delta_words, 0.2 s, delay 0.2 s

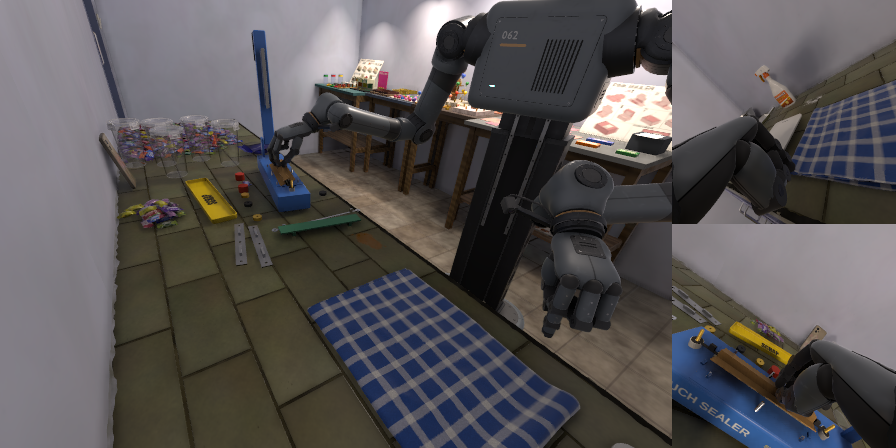R -151 313 901, -27 96 -12, -89 -29 -35, 0, tips 17 45 121, 25 58 123, 6 64 126, -14 43 56. L 318 323 293, -10 94 -32, 31 34 89, 0, tips 24 -44 81, 24 -47 124, 6 -44 75, -13 -41 67. Base. Camera 395, 2 50 87, 100 -4 0

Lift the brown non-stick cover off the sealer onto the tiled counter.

R right 3 down 6 away 2 tipnear 2 tipleft 6t501498499i500501500m500495496r500499503 L right 0t500500500i500501500m500500501r500500500 B500500500
